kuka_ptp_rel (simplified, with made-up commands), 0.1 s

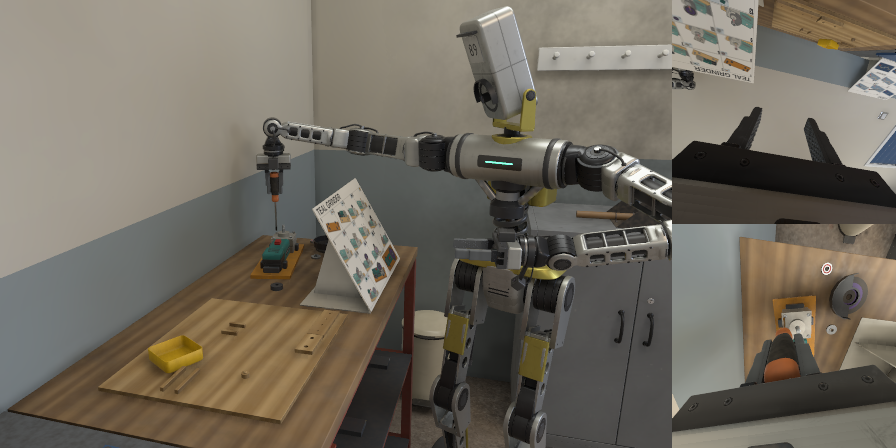R joints 84 100 -72 57 -97 100 93, 208 -731 213, 0 -1 -100, -68 73 -1, 29. L joints 60 63 -89 128 -86 -14 150, 409 46 216, 50 -87 0, 87 50 0, 60. Torso joints 467. Base. Camera 1433 539 584, -74 -61 -27, -63 77 -1

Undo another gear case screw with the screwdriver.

R: PTP_REL {A1 -0.61, A2 -0.08, A3 0.47, A4 -0.27, A5 0.13, A6 0.02, A7 11.99}
R: GRIP(0.0)
